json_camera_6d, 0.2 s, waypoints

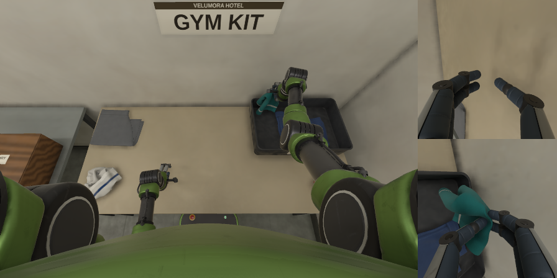R 374 -270 1001, 0 -31 95, 0 -95 -31, 0, tips 0 -8 144, 12 9 146, -12 8 145. L -227 174 979, 7 -28 96, 0 96 28, 24, tips 0 21 145, 12 -20 146, -12 -20 146. Base. Head 0 64. Camera 1028, 0 -44 -90
{"right": {"position": [0.374, -0.270, 1.001], "rotation": [-1.000, 0.005, -0.001, -0.005, -0.951, -0.308], "gripper": 0.000, "thumb": [0.000, -0.008, 0.144], "index": [0.012, 0.009, 0.146], "middle": [-0.012, 0.008, 0.145]}, "left": {"position": [-0.227, 0.174, 0.979], "rotation": [0.997, 0.024, -0.067, -0.005, 0.961, 0.278], "gripper": 0.024, "thumb": [0.000, 0.021, 0.145], "index": [0.012, -0.020, 0.146], "middle": [-0.012, -0.020, 0.146]}, "base": [0.000, 0.000, 0.000], "head": [-0.001, 1.117]}

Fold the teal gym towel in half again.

{"right": {"position": [0.375, -0.266, 1.008], "rotation": [-1.000, 0.005, -0.002, -0.004, -0.954, -0.299], "gripper": 0.000, "thumb": [0.000, 0.020, 0.126], "index": [0.012, -0.013, 0.134], "middle": [-0.012, -0.015, 0.133]}, "left": {"position": [-0.227, 0.174, 0.979], "rotation": [0.997, 0.024, -0.067, -0.004, 0.960, 0.279], "gripper": 0.024, "thumb": [0.000, 0.022, 0.145], "index": [0.012, -0.020, 0.147], "middle": [-0.012, -0.021, 0.146]}, "base": [0.000, 0.000, 0.000], "head": [-0.002, 1.117]}
